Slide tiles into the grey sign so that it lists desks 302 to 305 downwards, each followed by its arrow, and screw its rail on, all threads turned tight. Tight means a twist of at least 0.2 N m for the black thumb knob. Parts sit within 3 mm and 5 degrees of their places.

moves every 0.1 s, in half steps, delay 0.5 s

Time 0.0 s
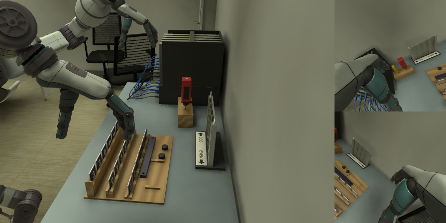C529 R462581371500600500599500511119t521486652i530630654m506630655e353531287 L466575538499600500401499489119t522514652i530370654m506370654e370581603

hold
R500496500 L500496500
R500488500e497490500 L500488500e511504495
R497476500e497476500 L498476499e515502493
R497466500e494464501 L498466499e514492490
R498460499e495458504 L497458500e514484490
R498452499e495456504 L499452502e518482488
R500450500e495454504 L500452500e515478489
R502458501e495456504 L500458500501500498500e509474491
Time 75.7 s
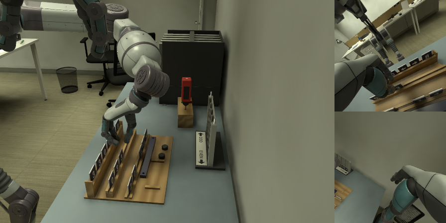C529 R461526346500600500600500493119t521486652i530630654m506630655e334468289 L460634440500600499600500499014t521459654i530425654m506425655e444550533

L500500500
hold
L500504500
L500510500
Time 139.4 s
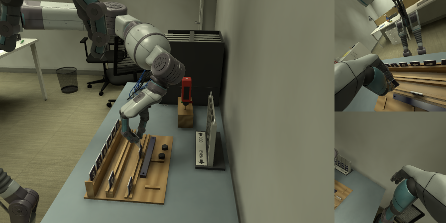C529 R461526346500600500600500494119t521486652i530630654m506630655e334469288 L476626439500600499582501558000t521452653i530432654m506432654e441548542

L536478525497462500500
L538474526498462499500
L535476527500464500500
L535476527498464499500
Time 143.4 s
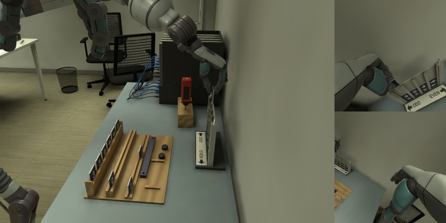C529 R461526346500600500600500493119t521486652i530630654m506630655e335469288 L544605487504600499400504507000t521452653i530432654m506432654e430515558

L501514498
L501516498
L500518500500502500500
L500518500
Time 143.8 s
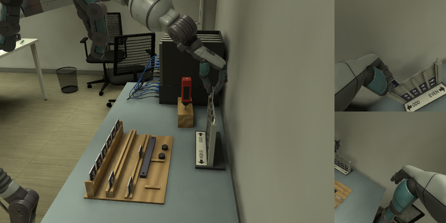C529 R461526346500600500600500493119t521486652i530630654m506630655e335469288 L544606487503600498401503510000t521452653i530432654m506432654e430516559

L500512500
L500508500
hold
hold
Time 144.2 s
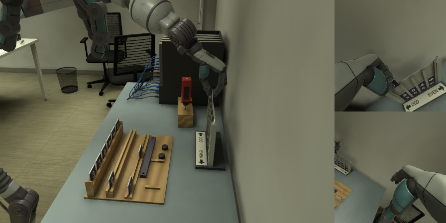C529 R461526346500600500600500493119t521486652i530630654m506630655e335469288 L544609487503600498401503510000t521452653i530432654m506432654e430518559

hold
Lt500493498i500504498m500503499
L500502500t499500500i500501500m500501500
Lt500501500i500499500m500499500e503496495
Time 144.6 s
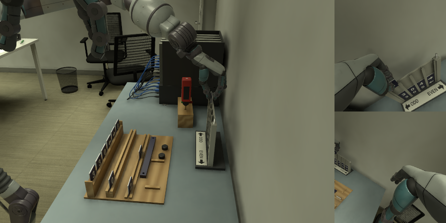C529 R461526346500600500600500493119t521486652i530630654m506630655e335469288 L544612487503600497401503511000t521452653i530432654m506432654e430519559

hold
Lt500500499i500499500m500499500
Lt500501500i500499500m500498500
Lt500505500i500495500m500494500
Lt500506500i500495500
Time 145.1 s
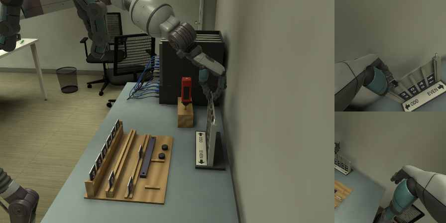C529 R461526346500600500600500493119t521486652i530630654m506630655e335469288 L544612487503600497401504511002t521453653i530431654m505432655e430520559

Lt500504500
Li500499500
hold
hold
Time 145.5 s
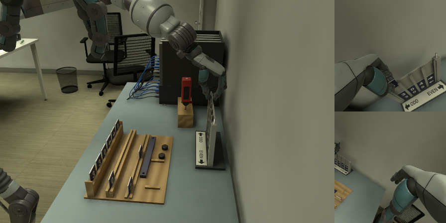C529 R461526346500600500600500493119t521486652i530630654m506630655e335469288 L544612487503600498401503511005t521455653i530429655m505430655e431519558

L500494500
L500484500
L496474499500504500500
L488468496500510500500
L477470491500518500500
